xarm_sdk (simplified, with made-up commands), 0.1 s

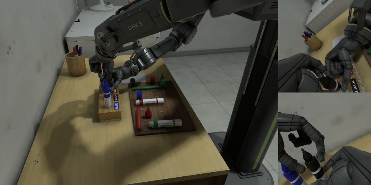R 571 70 828, 36 87 -33, 93 -38 1, 7, tips 13 26 104, 13 53 105, 5 37 53, -9 36 47, -18 35 43. L 574 74 869, 5 3 -100, -37 93 1, 26, tips 13 -20 105, 21 -59 106, 5 -59 106, -8 -34 50, -18 -34 46. Base. Camera 554 682 1195, -13 -83 -54, -99 16 -1
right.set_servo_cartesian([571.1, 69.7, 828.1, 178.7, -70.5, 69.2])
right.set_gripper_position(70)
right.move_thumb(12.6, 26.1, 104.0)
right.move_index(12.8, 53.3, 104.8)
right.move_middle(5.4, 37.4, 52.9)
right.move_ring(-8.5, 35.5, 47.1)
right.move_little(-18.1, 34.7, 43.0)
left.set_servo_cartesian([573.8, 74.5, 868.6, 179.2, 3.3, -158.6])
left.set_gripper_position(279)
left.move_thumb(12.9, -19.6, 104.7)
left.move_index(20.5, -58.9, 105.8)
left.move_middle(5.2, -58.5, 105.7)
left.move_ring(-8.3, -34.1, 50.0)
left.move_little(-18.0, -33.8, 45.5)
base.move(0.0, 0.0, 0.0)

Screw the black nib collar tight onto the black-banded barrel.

right.set_servo_cartesian([571.1, 69.5, 828.1, 178.7, -70.5, 69.1])
right.set_gripper_position(0)
right.move_thumb(14.5, 43.5, 97.7)
right.move_index(15.6, 36.7, 98.5)
right.move_middle(5.3, 37.5, 52.8)
right.move_ring(-8.6, 35.7, 46.9)
right.move_little(-17.5, 33.9, 43.6)
left.set_servo_cartesian([572.1, 73.7, 869.4, 180.0, -0.5, -134.5])
left.set_gripper_position(280)
left.move_thumb(13.0, -19.3, 104.7)
left.move_index(20.4, -59.5, 105.8)
left.move_middle(5.2, -58.0, 105.7)
left.move_ring(-8.4, -34.1, 53.8)
left.move_little(-17.5, -31.8, 48.5)
